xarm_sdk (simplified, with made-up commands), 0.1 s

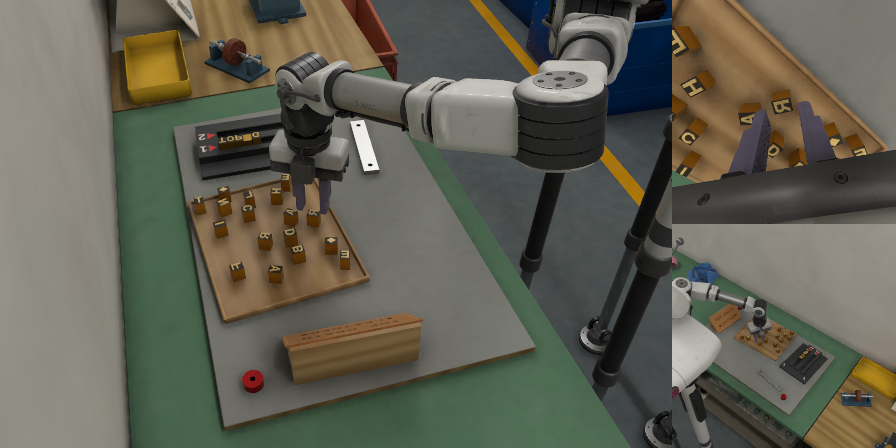R 667 -8 66, 0 -1 -100, -86 50 -1, 28. Base. Camera 822 780 772, -17 -71 -68, -96 26 -3
arm.set_servo_cartesian([666.6, -7.7, 65.7, -179.6, -0.4, -120.3])
arm.set_gripper_position(218)
base.move(0.0, 0.0, 0.0)

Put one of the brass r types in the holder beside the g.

arm.set_servo_cartesian([667.6, -7.6, 55.7, -179.6, -0.4, -120.3])
base.move(-0.2, -0.1, 0.0)
